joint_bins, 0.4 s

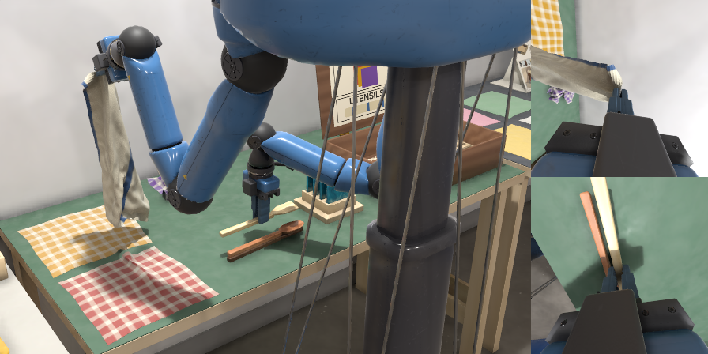R joints -32 3 105 0 -107 -61, 401 -18 871, 2 1 -100, 100 5 2, 13. L joints 12 25 135 11 -97 86, 602 285 1270, 90 0 -43, 43 0 90, 2. Torso joints 727. Base. Camera -818 840 1678, 74 -53 -42, -59 -81 -1

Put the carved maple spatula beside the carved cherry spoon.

121 115 133 128 137 135 23 128 128 128 128 128 128 8 128 128 128 128
